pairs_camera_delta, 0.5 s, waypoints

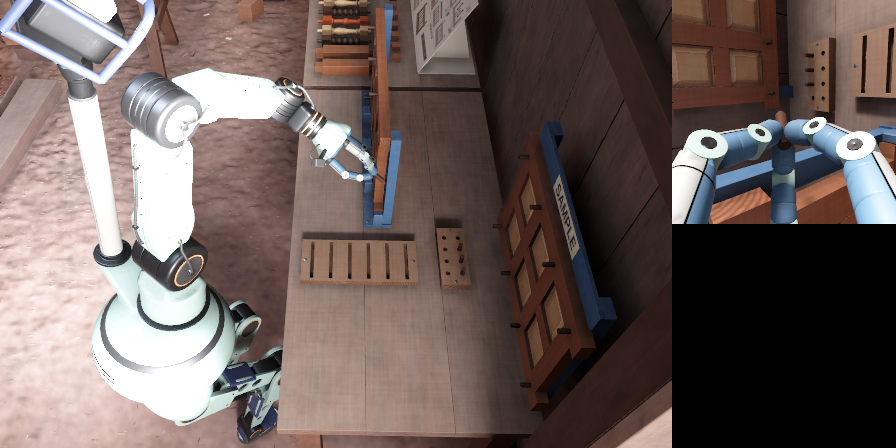R 78 -121 1340, 77 59 23, -32 6 94, 4, tips 0 -9 146, 8 5 146, -10 5 146. Base. Camera 1289, 0 -59 -81

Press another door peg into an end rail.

position x=-41 y=-72 z=+31 rotation rx=-19.2 ry=+1.8 rz=-27.0 grip=+6 thumb thumb_x=+0 thumb_y=+17 thumb_z=-11 index index_x=-23 index_y=-11 index_z=-16 middle middle_x=+23 middle_y=-13 middle_z=-17
